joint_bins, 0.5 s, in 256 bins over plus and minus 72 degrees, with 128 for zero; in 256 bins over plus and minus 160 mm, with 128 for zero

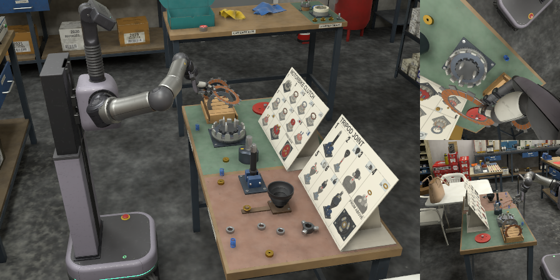R joints 113 33 88 108 -100 -78 -90, 531 -2 216, 94 -3 -34, -32 27 -91, 0, tips 12 31 105, 19 41 105, 6 44 105, -8 36 46. Torso joints 665. Base. Camera 283 -1896 1123, 10 85 -52, 99 -13 -2

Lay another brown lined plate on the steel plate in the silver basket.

122 135 114 140 106 131 120 0 128 128 128 128 128 128 128 128 128 128 128 128 128 128 128 128
